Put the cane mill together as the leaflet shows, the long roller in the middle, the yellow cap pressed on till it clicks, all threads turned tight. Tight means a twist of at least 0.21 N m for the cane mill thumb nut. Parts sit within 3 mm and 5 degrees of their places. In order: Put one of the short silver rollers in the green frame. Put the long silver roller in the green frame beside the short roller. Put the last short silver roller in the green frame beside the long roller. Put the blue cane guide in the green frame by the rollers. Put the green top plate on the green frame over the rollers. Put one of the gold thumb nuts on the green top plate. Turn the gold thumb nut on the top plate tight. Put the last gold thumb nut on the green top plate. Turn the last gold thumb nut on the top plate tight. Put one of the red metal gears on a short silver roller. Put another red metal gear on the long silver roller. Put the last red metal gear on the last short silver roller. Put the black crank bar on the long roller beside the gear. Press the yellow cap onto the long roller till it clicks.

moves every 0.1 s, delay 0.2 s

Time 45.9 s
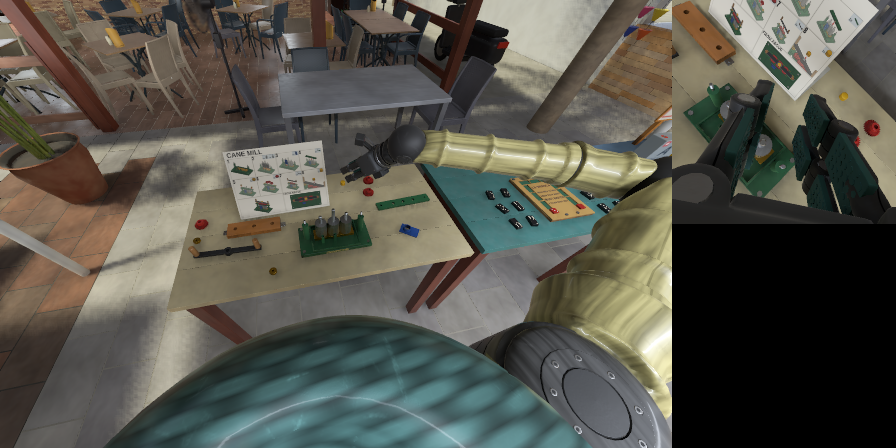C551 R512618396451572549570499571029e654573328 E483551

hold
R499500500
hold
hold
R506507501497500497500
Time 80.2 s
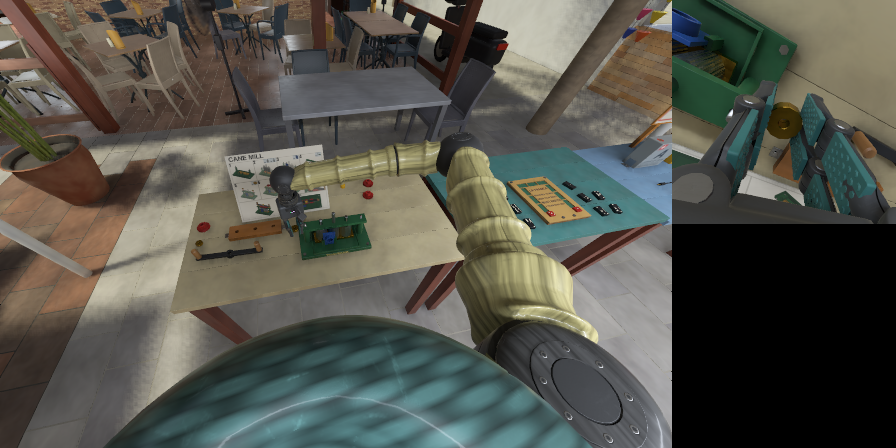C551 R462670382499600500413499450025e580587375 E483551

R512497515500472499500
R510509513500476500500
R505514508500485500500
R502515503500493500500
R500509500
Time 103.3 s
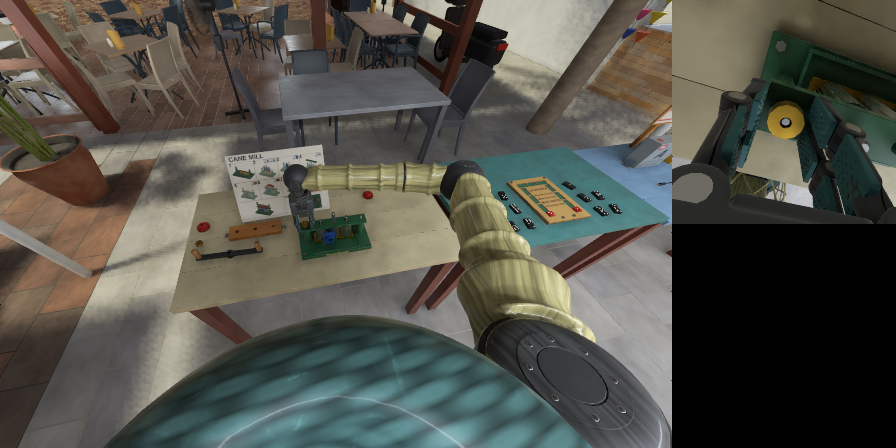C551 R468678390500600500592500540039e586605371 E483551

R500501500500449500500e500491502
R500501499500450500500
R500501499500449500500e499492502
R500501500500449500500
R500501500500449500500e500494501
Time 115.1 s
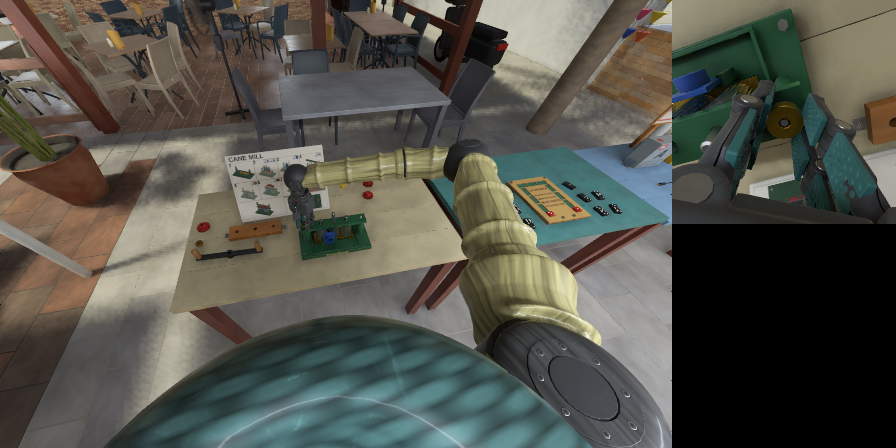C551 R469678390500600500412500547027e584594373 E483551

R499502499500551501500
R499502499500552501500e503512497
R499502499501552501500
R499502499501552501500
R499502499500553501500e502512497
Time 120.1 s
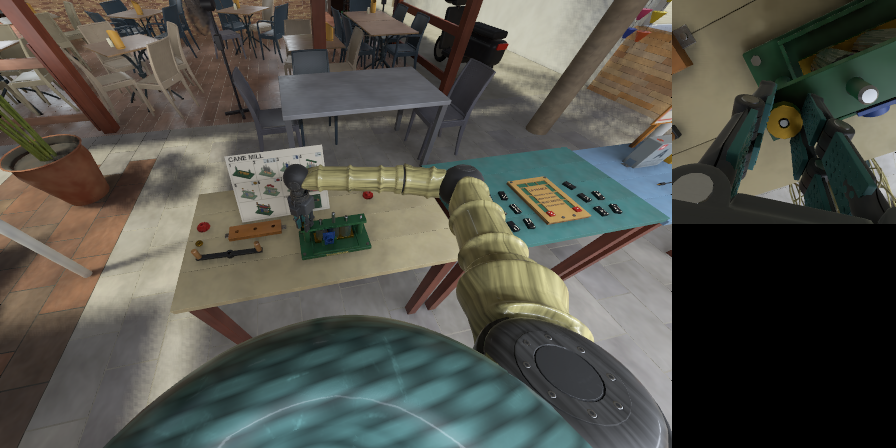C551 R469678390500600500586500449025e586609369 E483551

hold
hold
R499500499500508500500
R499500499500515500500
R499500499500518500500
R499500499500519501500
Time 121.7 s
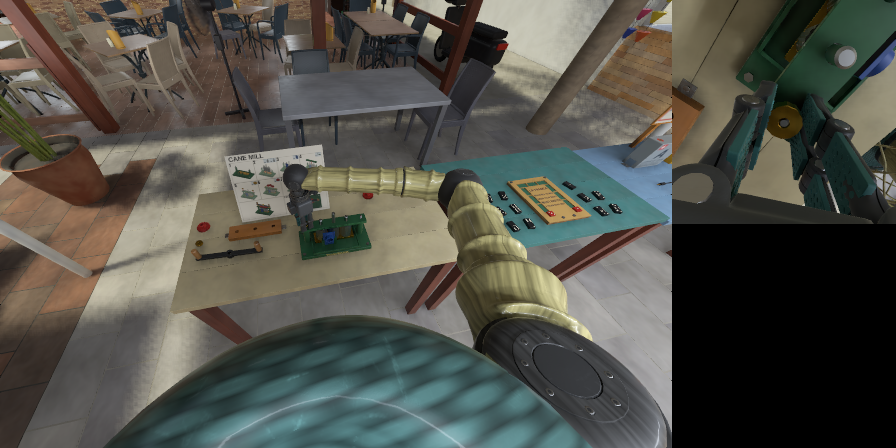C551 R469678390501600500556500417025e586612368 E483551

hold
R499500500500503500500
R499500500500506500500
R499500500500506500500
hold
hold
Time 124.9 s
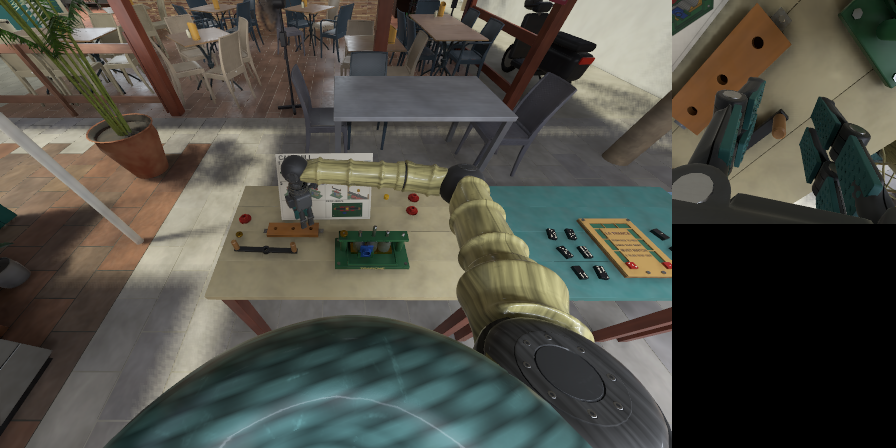C551 R468669391501600500551500414044e586609370 E483551

E483500
E459500
E440500
E439500
E458500
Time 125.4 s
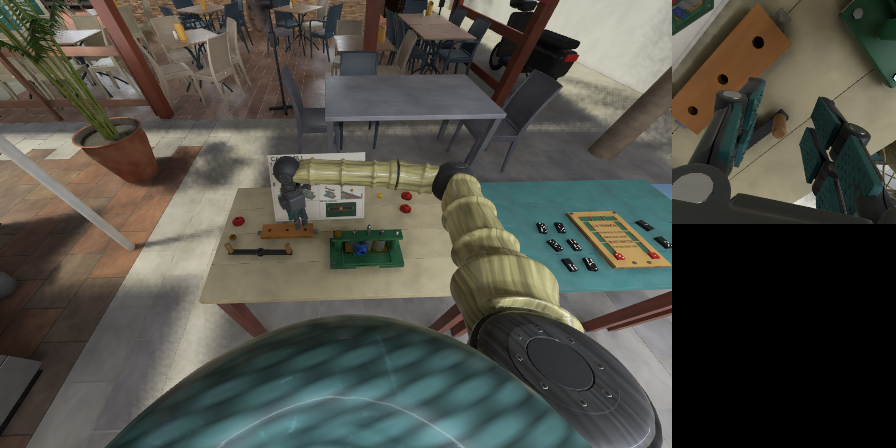C551 R453670387501600500559500419044e572609377 E478551

hold
hold
hold
hold
hold
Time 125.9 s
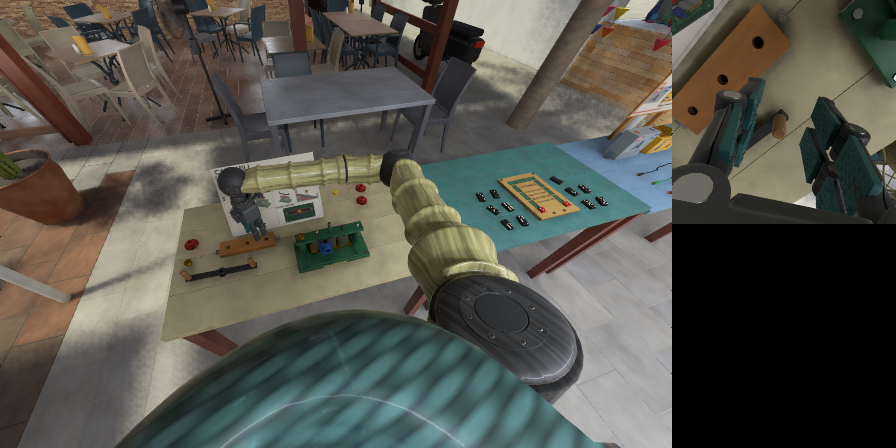C551 R425670376501600500573500431044e544609388 E467551

hold
R490502498500495500500
R478505496500488500500
R465508494500481500500
R457509492500477500500
R453510491500474500500e453504494
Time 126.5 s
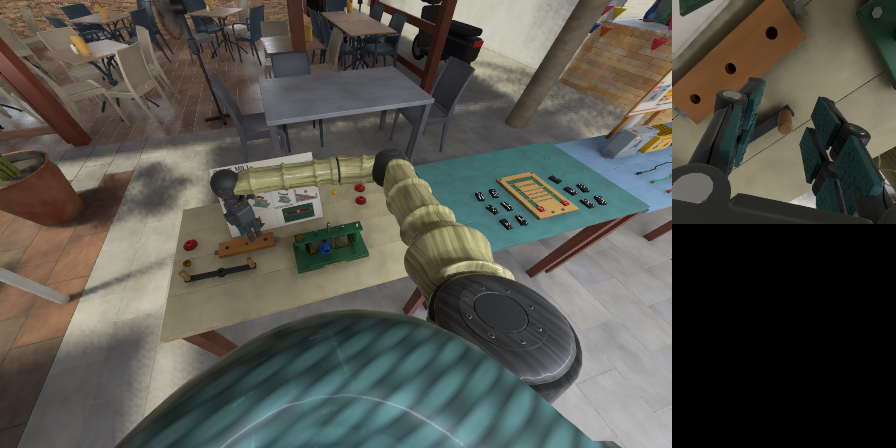C551 R416672374501600500583499444044e535609387 E467551

R453511491501473500528e453504492
R452511491501473501500e453502490
R451510492501473501500e452501488
R451511491500473500500
R452511491500473501500
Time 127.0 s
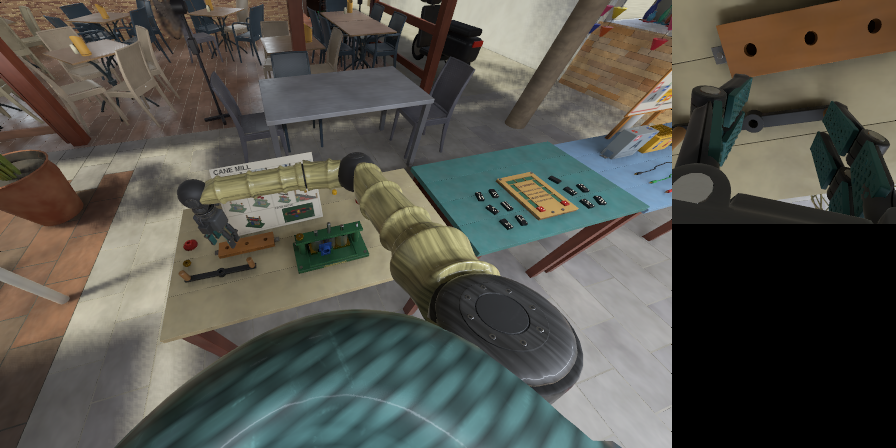C551 R391678370501600500600499491072e509610383 E467551

R452510492501473501500
R453511492501474501500
R452513491500473501500
R454515491500473501500
R460520493501474501500e461508474
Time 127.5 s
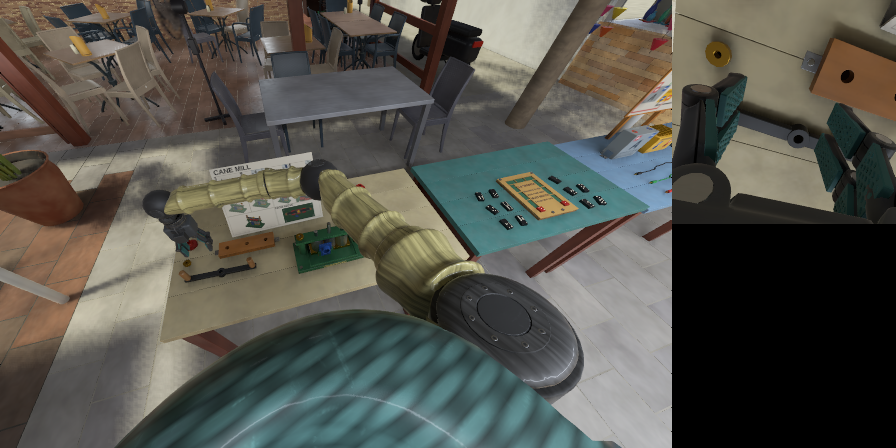C551 R365685365501600499591499541072e483609372 E467551

R468525495501475501500
R479524496501481501500
R488518498501488501500
R495509500501494501500
R499503500500498501500
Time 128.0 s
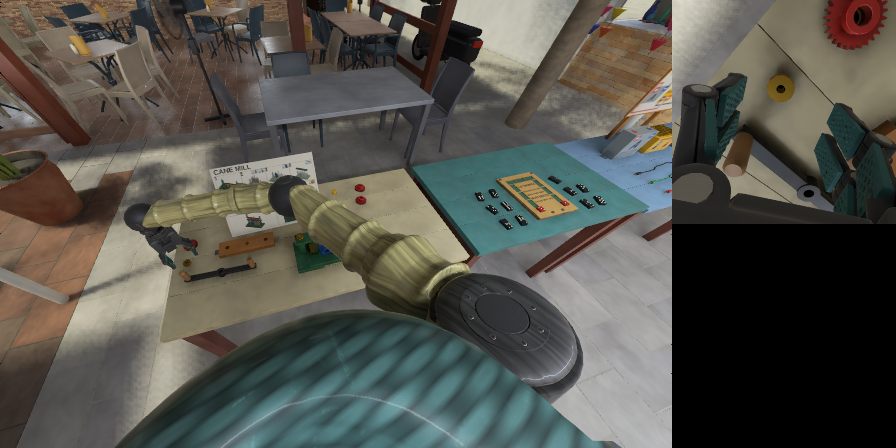C551 R350696363501600500569499572072e467613361 E467551

R500500500
hold
R500501500500500500474
R499508500
R497516501
R497519501501500500500
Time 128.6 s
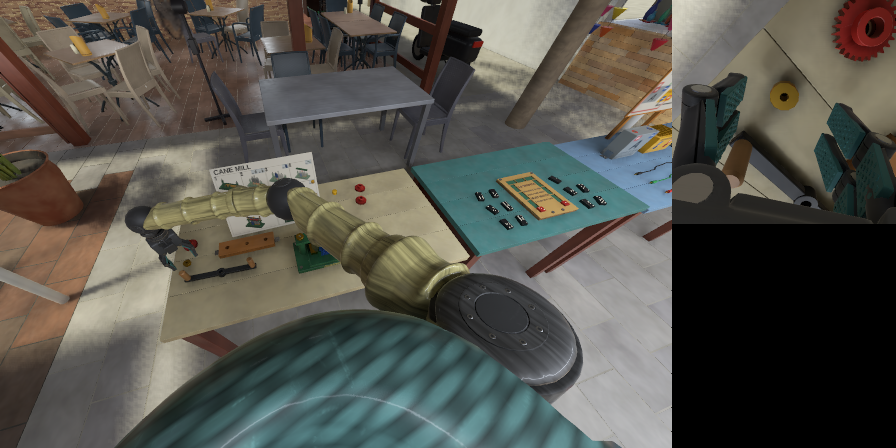C551 R349697363500600500568500574069e466614360 E467551

R498518500
R498515500
R499511500
R500506500
hold
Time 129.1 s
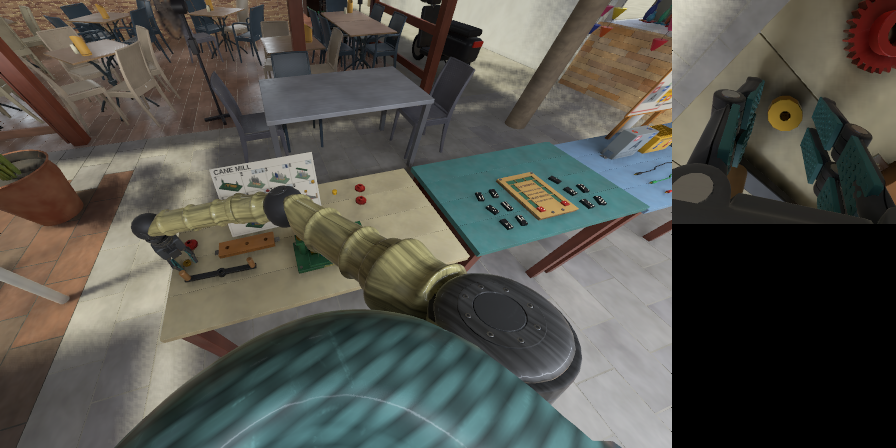C551 R348706363500600500568500574046e463618356 E467551

hold
R501500500500499501460
R500500500500499501460
R500500500500500500460
R500501500500500499470
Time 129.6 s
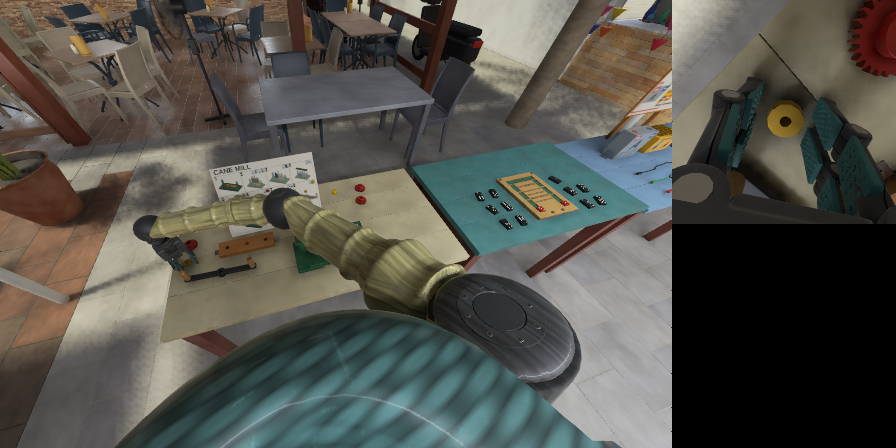C551 R348707363499600500567500574040e464618356 E467551

R500501500500500500500
hold
hold
hold
hold
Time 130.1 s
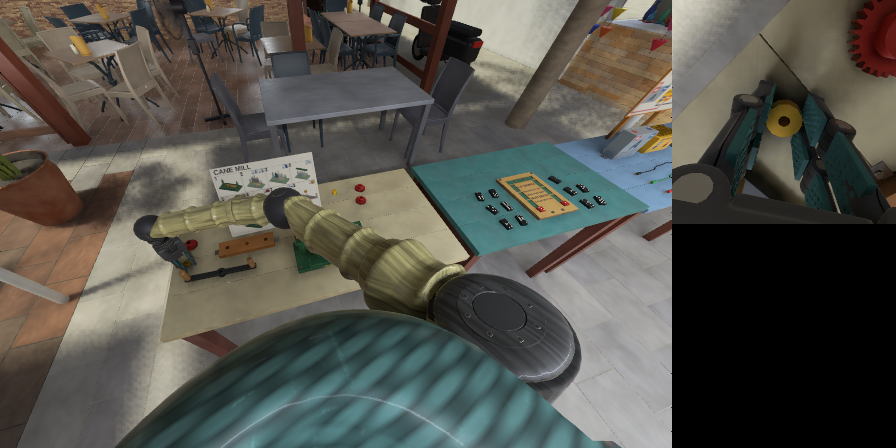C551 R348707363499600501567500574027e464618356 E467551

R503489500500499500500
R509479501500496500500
R524474504500489500500
R540477507499481499500e541491532
R550480509499477499500
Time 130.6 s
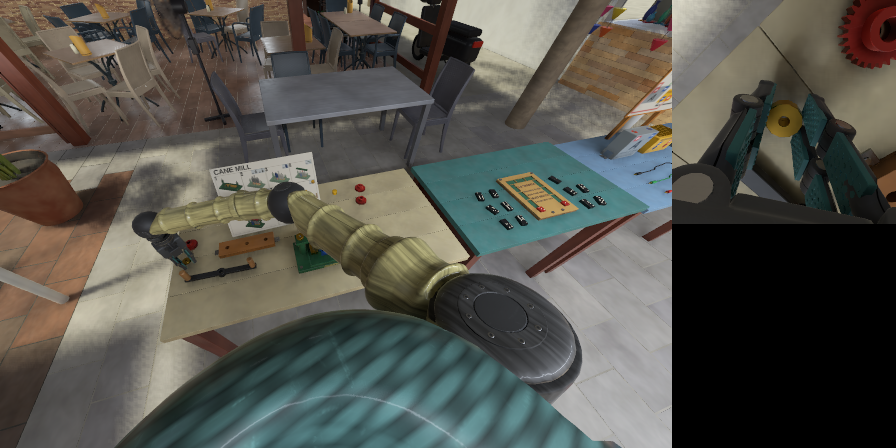C551 R353700364499600501561499579027e470615363 E467551

R552482509499476499500
R552482508499475499500
R551482507499475499500
R552483508499476499500
R552482509499476498500e550485520
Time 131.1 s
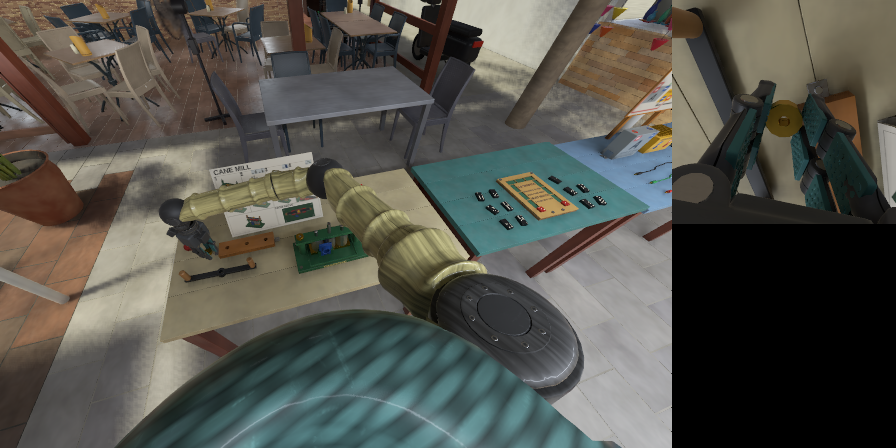C551 R380691368498600501521499598027e498608380 E467551

R552483509499475498500e550486517
R552482508500475499500e551484515
R552482508500475499500e550485512
R552483508499475498500
R551482508499476499500
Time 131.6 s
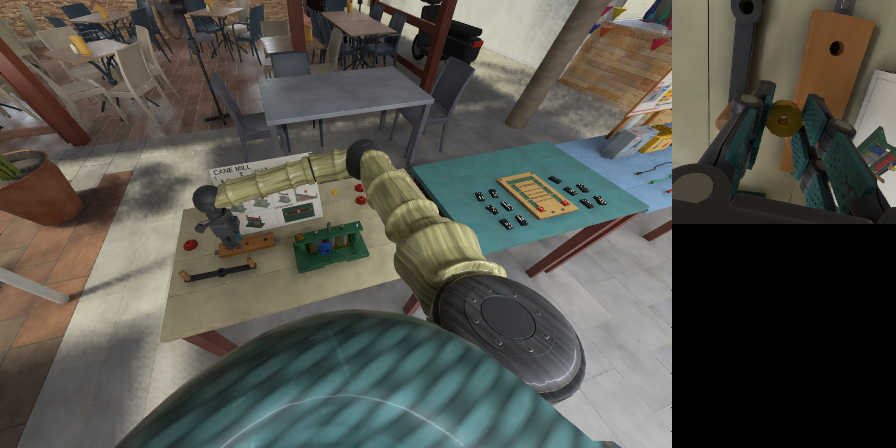C551 R408681373499600501475499597027e525600389 E467551

R551482508499476499500
R552482508500475499500e551486502
R552482508500475499500e552488499
R552483509499476499500
R552482509499476499500
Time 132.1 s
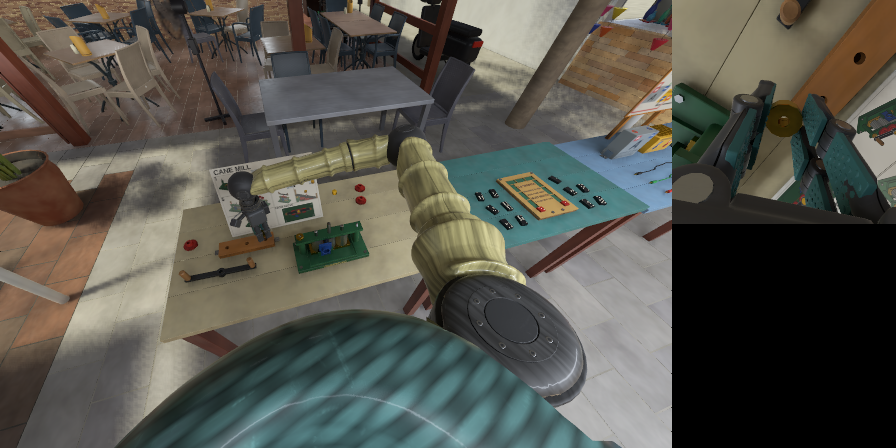C551 R436672377499600500435499576027e553592391 E467551

R551482508500475499500
R552482508500475499500e552488489
R552482508500475499500
R552482509500475499500
R551482509500476499500
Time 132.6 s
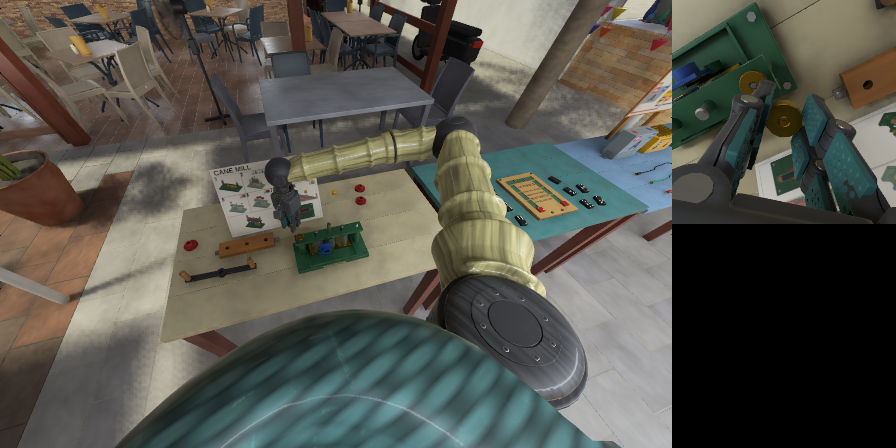C551 R464663381499600500408499539027e583584386 E467551

R551482508500476499500e549490479
R551482508500476499500e550492476
R552482508499475499500e550494473
R553483509499474499500
R552489508500474499500
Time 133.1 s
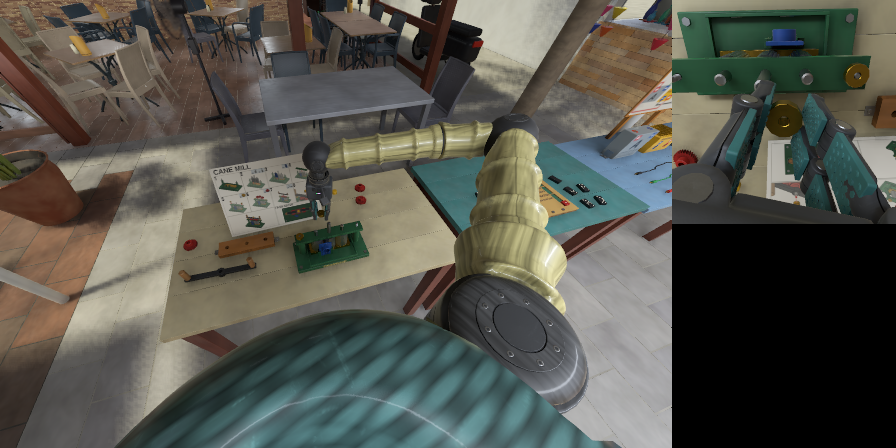C551 R492653386499600500400499494027e610578373 E467551

R549504508500473499500
R544520507500472499500
R534534505500474499500
R524538504501478499500
R515533502501486500500
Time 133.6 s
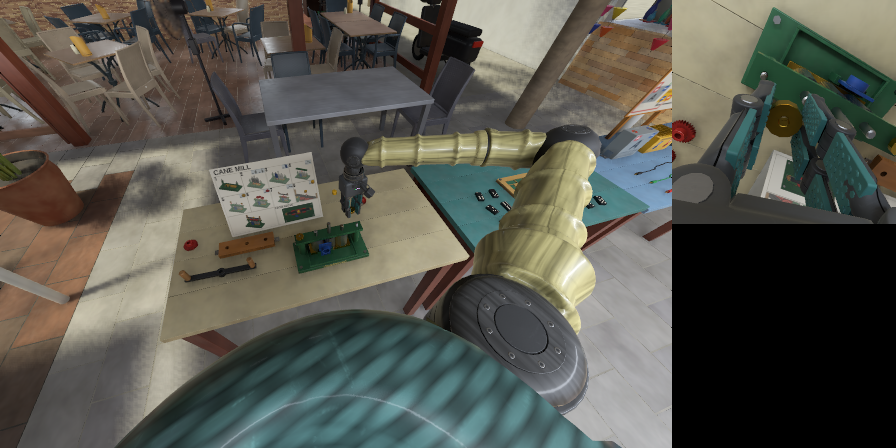C551 R516659390500600499415499447027e629577359 E467551

R506523500501494500500
R501511499
hold
hold
R500499500
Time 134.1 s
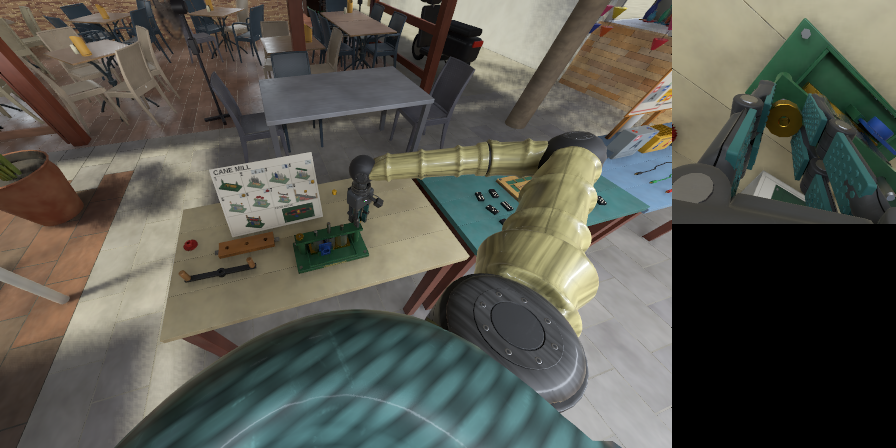C551 R520670390500600500423500436027e631579358 E467551

R500500500
R499503500
R498506500
hold
hold
R500499500
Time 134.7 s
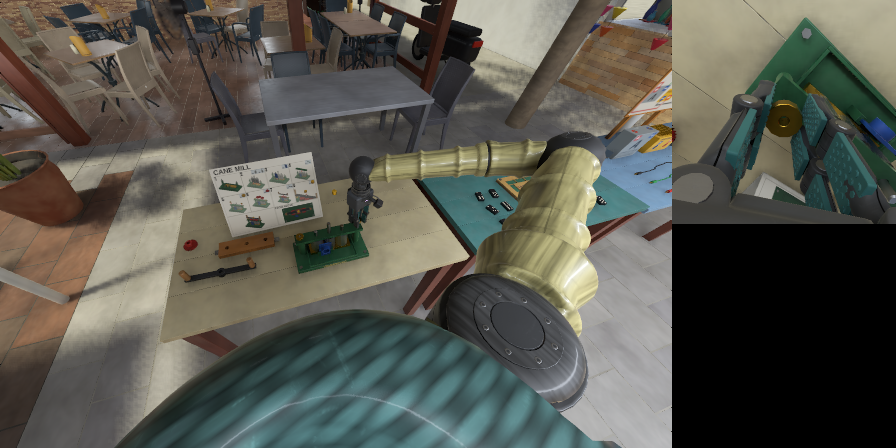C551 R520672391501600500423500436027e630580358 E467551

hold
hold
hold
R499499500
R498499500
hold
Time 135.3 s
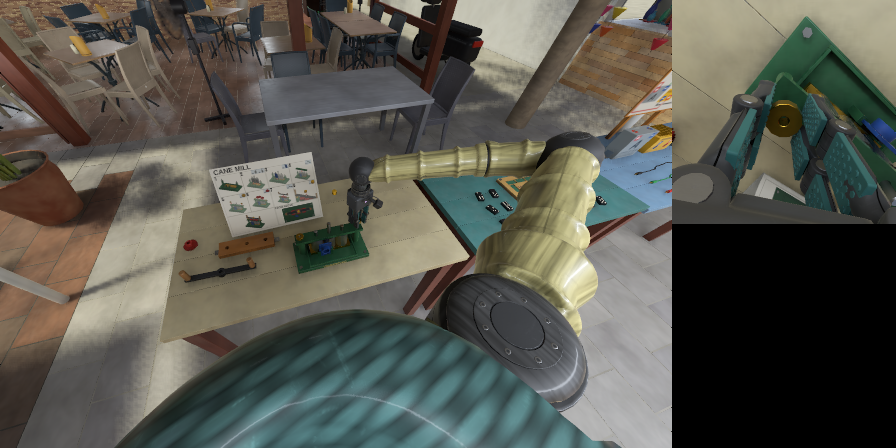C551 R520672391500600500423500436027e630579358 E467551

hold
hold
R500500499
R501502498
R501504498
R500504499
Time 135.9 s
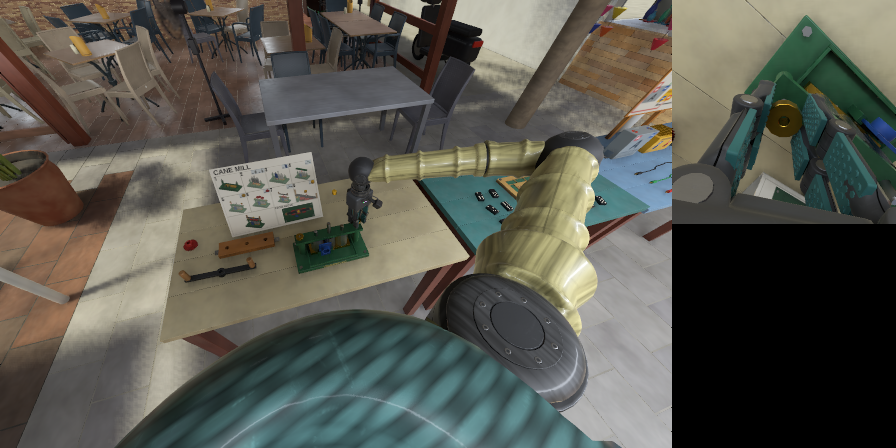C551 R520672391500600500423500436027e630580358 E467551

R499504500
R500505500
R500505499
R500505499
R500505499e500504500
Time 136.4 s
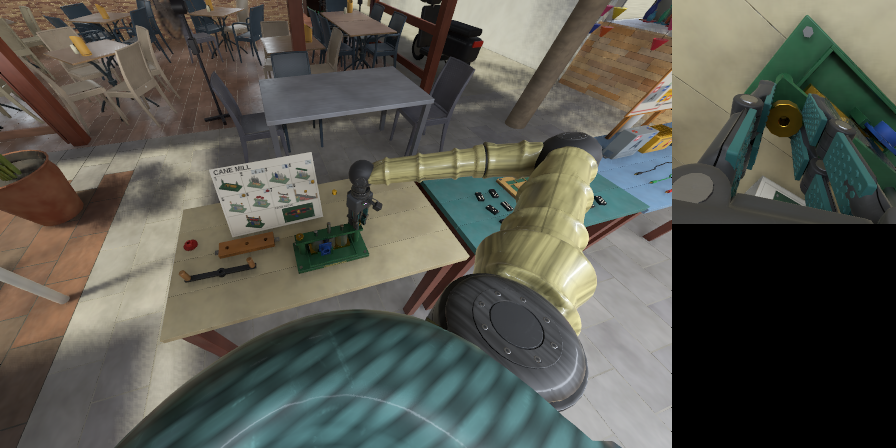C551 R520675391500600500423500436027e630580359 E467551

R500505499e499506500
R500504499e500503500
hold
hold
hold
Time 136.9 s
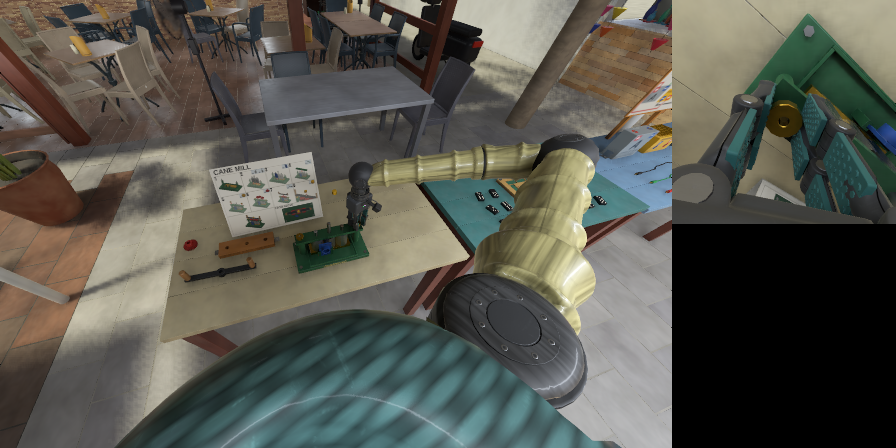C551 R520676391500600500423500436027e629581359 E467551

R501503498499508500500
R501503498499518500500
R501503498500532500500
R501503498500544500500
R501503498499550500500
R500503498499552500500
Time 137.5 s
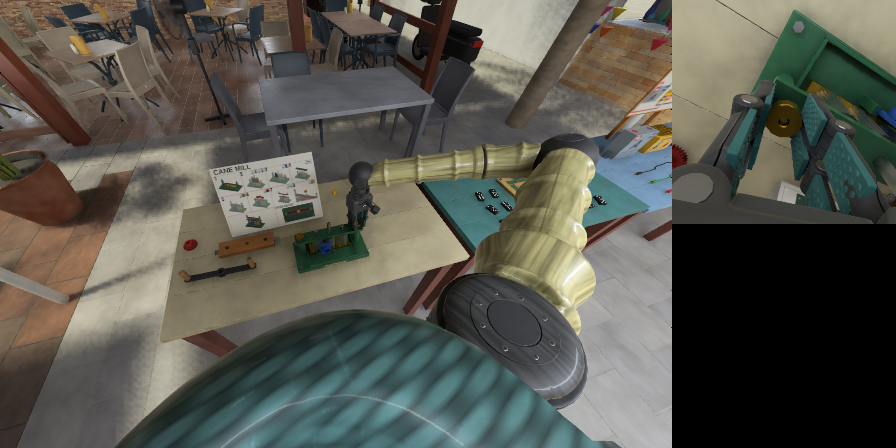C551 R520676391500600500406500466026e629581359 E467551

R500503498500552500500e501504499
R500503498500552500500
R500503498500551500500
R500502498500552501500
R500502498500551501500
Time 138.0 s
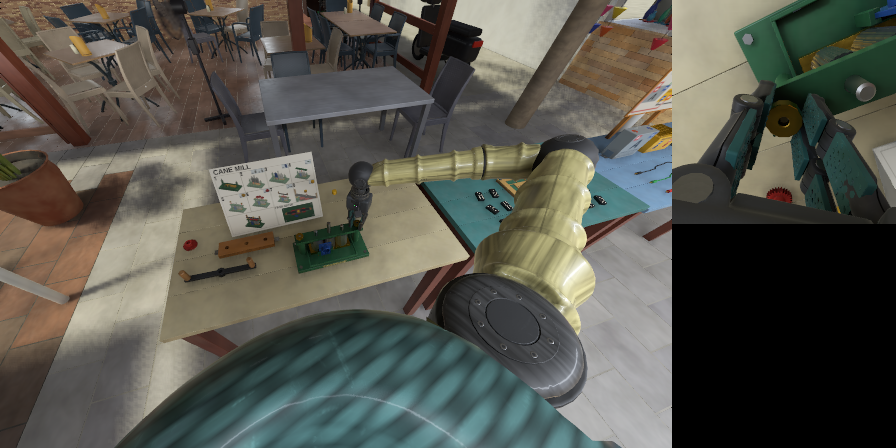C551 R520676391501600500418501558026e629582359 E467551

R499502498500551500500
R499502498500551500500e501504499
R499502498500551500500
R499502498500551500500
R499502498500552500500
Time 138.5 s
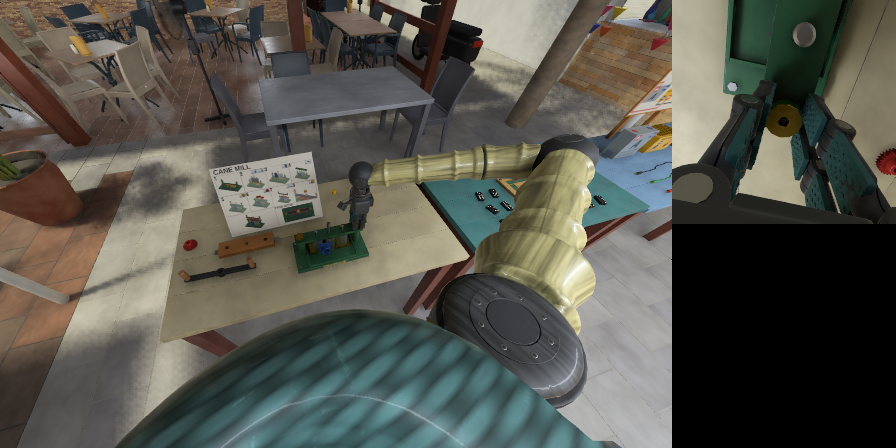C551 R520676391500600500499500600027e629582359 E467551

R499502499500552500500
R499502499500551500500
R499502499500551500500e501503499
R499502499501552500500
R499502499501551500500
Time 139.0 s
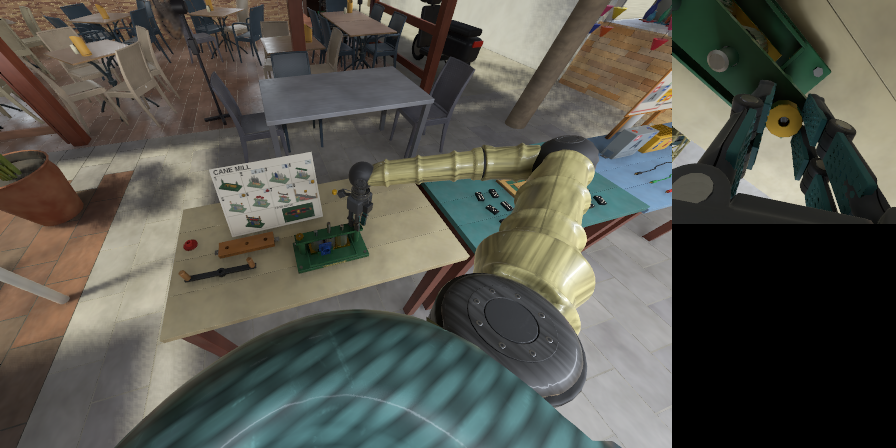C551 R520676391500600499581500558027e630583359 E467551

R499502500500551500500
R499502500500551500500
R499502500500551500500e501505499
R500502500500551500500
R500502500500551500500
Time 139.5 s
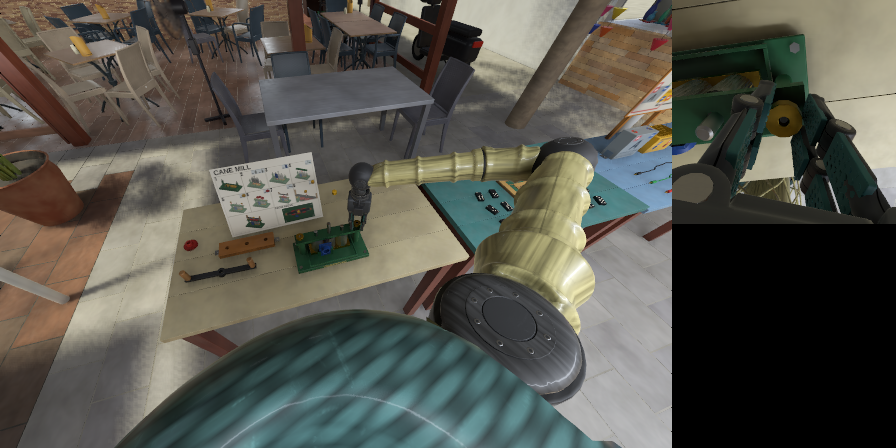C551 R520677391500600500594500467027e630584359 E467551

R500502500500551500500
R500502500500545500500
R500502500500536500500
R500502499500522500500
R500502499500510500500
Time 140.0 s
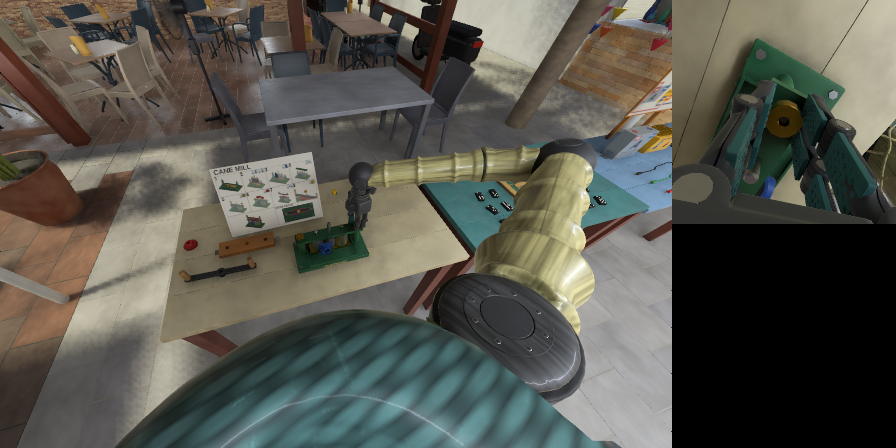C551 R520676391500600500535499406027e630584359 E467551

hold
hold
R500499500
hold
hold
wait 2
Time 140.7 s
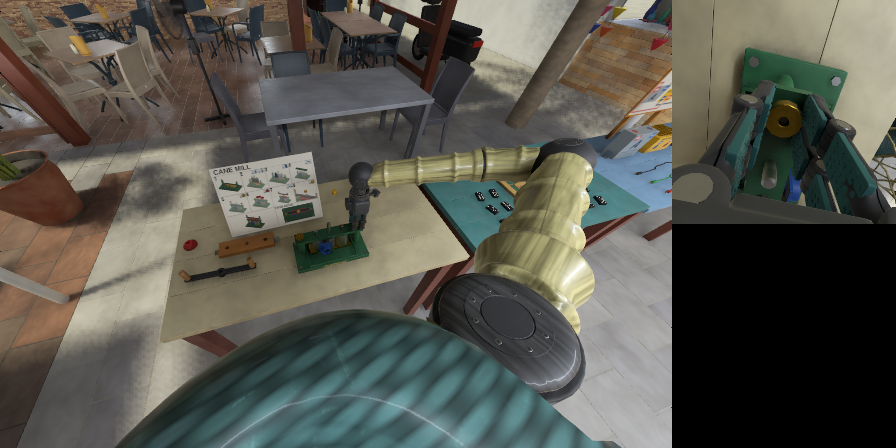C551 R520676391500600499521499402027e630583358 E467551

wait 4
R500500499500500500512
hold
hold
R499499500
R499500500500496500500
R500502500500489500500
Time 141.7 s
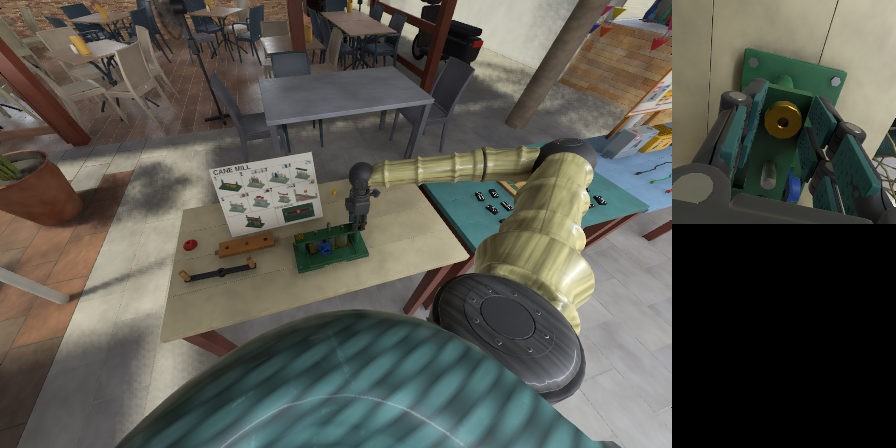C551 R520676391500600499521499402039e630583358 E467551

R500502499500477500500
R500501499500462500500
R500500499500453500500
R499499500500450500500
R499499499500449500500e500500500
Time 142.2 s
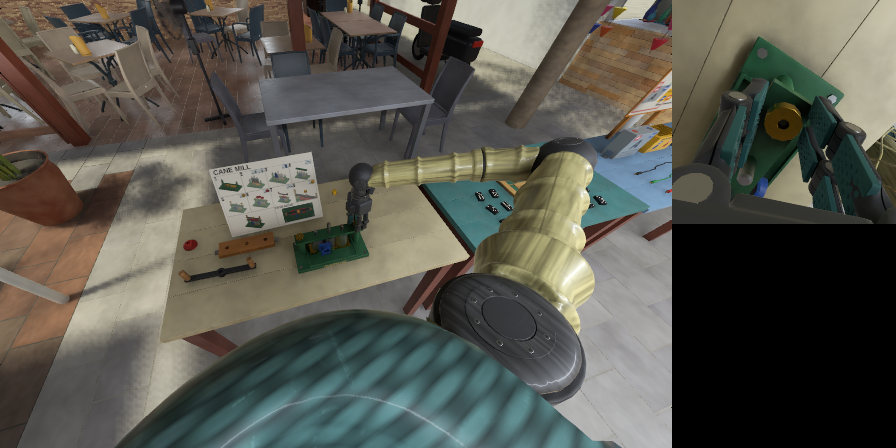C551 R520677391500600499568499426039e630583359 E467551

R500500499500449500500
R500500499500450500500
R500499500500450500500
R499499500500449500500e500500500
R499499500500449500500
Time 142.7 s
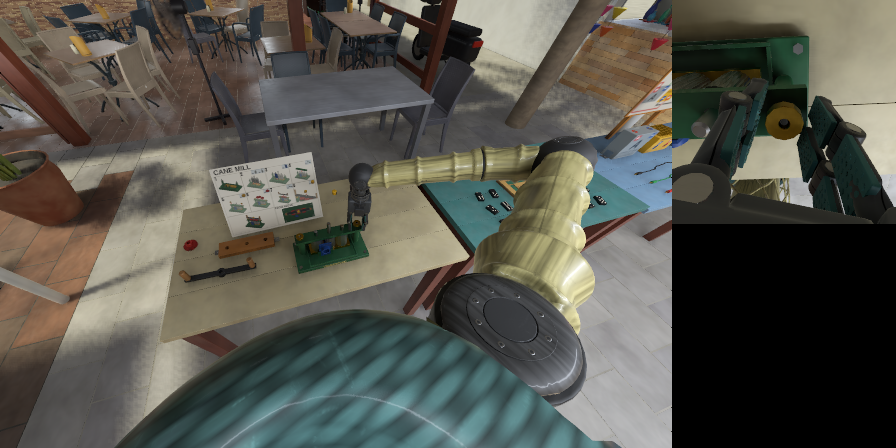C551 R520677391500600499599500513039e629582359 E467551

R500500499500449500500
R500500500500449500500
R499499500500450500500e502501499
R499500499500449500500
R500500499500449500500
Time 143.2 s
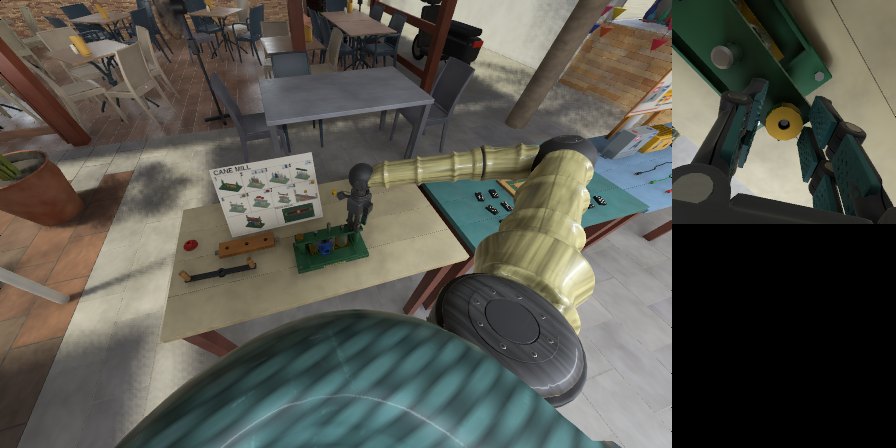C551 R520677391500600500547500588039e629582359 E467551

R500499500500449500500
R500500499500450500500
R499499500500449500500e500500500
R499499500500450500500
R500500499500450500500
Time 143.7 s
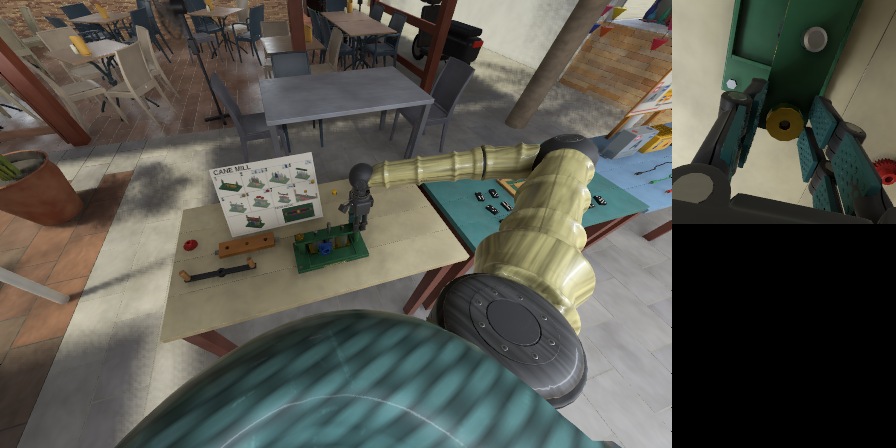C551 R520677391500600500454500589039e629582359 E467551

R499499500500450500500
R500500499500450499500e500502500
R499500499500449500500
R500500499500449500500
R500499500500449500500
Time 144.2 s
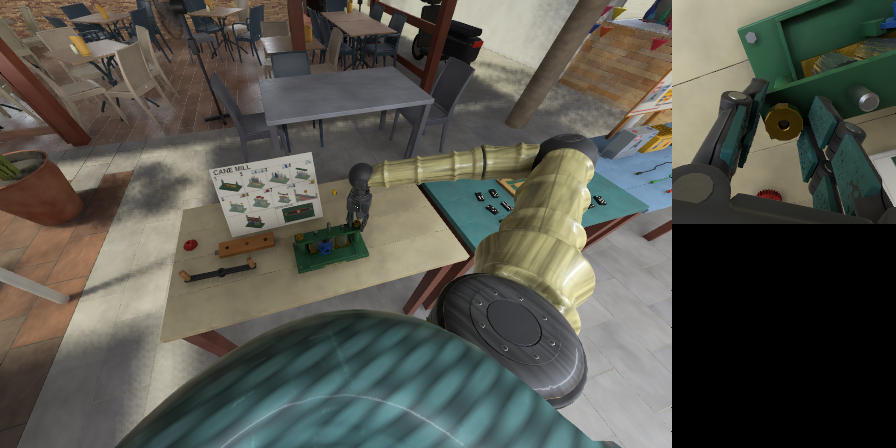C551 R520677390500600500401500514039e629581359 E467551

R499499500500452500500
R499499500500459500500
R500500499500468499461
R500500499500482500500
R499499500500492500500
